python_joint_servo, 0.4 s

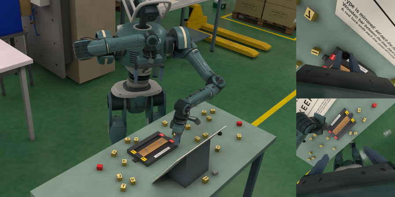R joints 112 26 -83 110 -65 98 -93, 349 -51 369, 0 0 -100, 0 -100 0, 110. L joints 59 24 -74 89 63 -91 115, 468 87 63, 0 -1 -100, 82 -58 0, 22. Torso joints 492. Base. Camera 1758 -499 1163, -81 26 -52, 27 96 6
right.servo_j([1.957, 0.449, -1.456, 1.919, -1.143, 1.708, -1.620])
right.gripper.move(0.110)
left.servo_j([1.037, 0.427, -1.295, 1.547, 1.093, -1.588, 2.005])
left.gripper.move(0.022)
torso.move(0.492)
base.move(0.000, 0.000, 0.000)

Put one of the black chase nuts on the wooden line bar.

right.servo_j([1.958, 0.449, -1.455, 1.919, -1.142, 1.708, -1.620])
left.servo_j([1.029, 0.088, -1.277, 1.319, 0.989, -1.631, 2.560])
left.gripper.move(0.014)
